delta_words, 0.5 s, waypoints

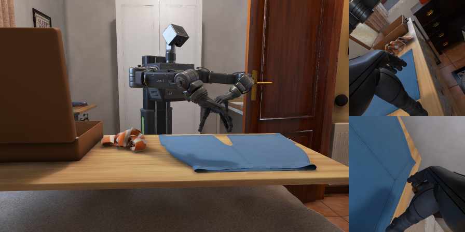R 140 173 811, -1 94 -34, 100 0 -3, 81, tips 13 -10 103, 18 89 104, 3 90 105, -11 90 102, -24 88 86. L 233 170 1234, -22 98 4, 95 20 25, 81, tips 13 10 103, 18 -89 104, 3 -90 105, -11 -90 102, -24 -88 86. Base. Camera 1090, 0 15 99, 100 0 0

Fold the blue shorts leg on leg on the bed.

R left 1t500500500i500500500m500500500r500500500l500500500 L right 24 down 3 near 16 tipnear 3 cw 9 tipright 13 B501501500
